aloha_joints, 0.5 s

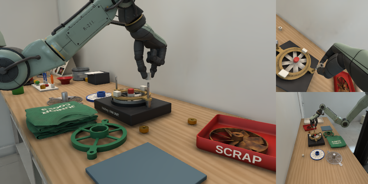R joints 32 26 103 13 -94 -17, 630 -271 167, 0 0 -100, 98 -18 0, 5, tips 20 39 148, 21 73 150, 8 54 76, -14 51 68. Torso joints 646. Base. Camera 81 -676 269, 75 62 -24, 63 -77 -2
[0.561, 0.454, 1.795, 0.223, -1.636, -0.292, 0.04, 0.020, 0.039, 0.148, 0.021, 0.073, 0.150, 0.008, 0.054, 0.076, -0.014, 0.051, 0.068, 0.646, 0.000, 0.000, 0.000]

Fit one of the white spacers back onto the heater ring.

[0.563, 0.432, 1.774, 0.224, -1.594, -0.302, 0.00, 0.020, 0.046, 0.146, 0.022, 0.067, 0.148, 0.008, 0.053, 0.076, -0.014, 0.052, 0.068, 0.646, 0.000, 0.000, 0.000]
